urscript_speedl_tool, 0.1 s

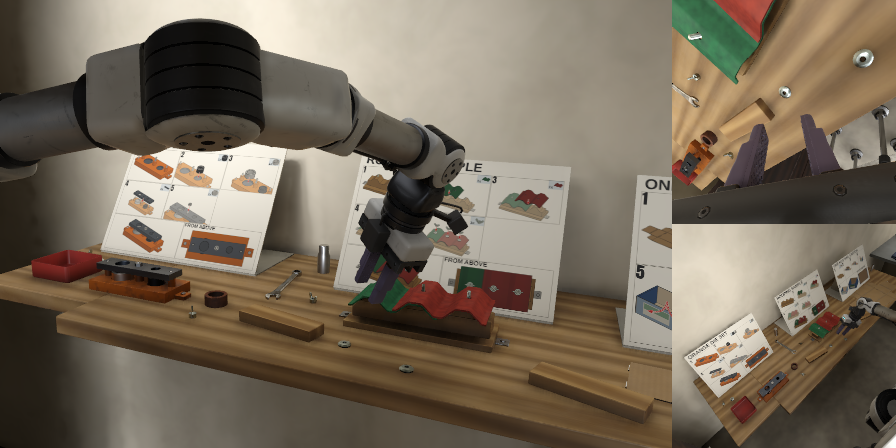R 59 281 824, -30 90 33, 45 43 -78, 34. Base. Camera 396, 1 22 97, 100 -3 0

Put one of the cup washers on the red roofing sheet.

speedl(in_tool([0.023, 0.105, -0.050, -0.80, 0.00, -1.16]), a=5)
rq_move(176)
set_base([0.000, 0.000, 0.00])
